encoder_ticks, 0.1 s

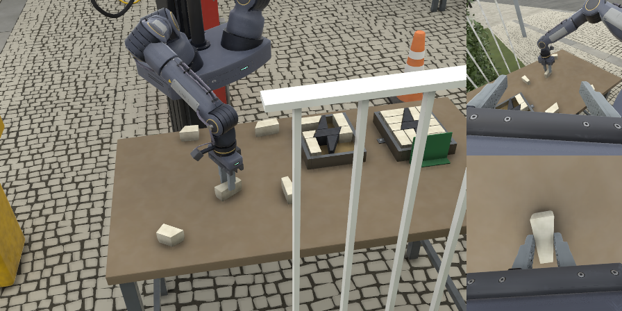R joints 27 62 25 65 -50 61 -77, 593 -330 46, 0 0 -100, -100 3 0, 29. L joints 17 -23 -3 132 60 67 56, 318 142 433, 48 -83 -28, -88 -43 -22, 110. Torso joints 570. Base. Camera 1581 -965 1052, -66 44 -61, 60 80 -7
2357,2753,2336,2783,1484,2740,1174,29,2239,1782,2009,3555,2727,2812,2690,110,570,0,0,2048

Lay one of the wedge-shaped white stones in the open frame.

2353,2728,2337,2800,1489,2744,1185,0,2239,1781,2008,3556,2726,2812,2689,110,570,0,0,2048
